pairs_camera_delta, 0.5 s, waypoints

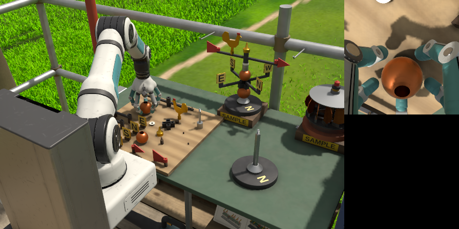R -115 -35 1644, 5 84 54, -66 -38 65, 68, tips 0 -42 147, 39 -13 147, 25 34 147, -25 34 147, -40 -13 147. Base. Camera 901, -5 -84 -54

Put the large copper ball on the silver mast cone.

position x=+0 y=-1 z=+0 rotation rx=+0.1 ry=+0.0 rz=+0.0 grip=-13 thumb thumb_x=+0 thumb_y=+8 thumb_z=+0 index index_x=-7 index_y=+3 index_z=+0 middle middle_x=-4 middle_y=-5 middle_z=+0 ring ring_x=+4 ring_y=-5 ring_z=+0 little little_x=+7 little_y=+2 little_z=+0 | base forward=+0 left=+0 turn_left=+0.0
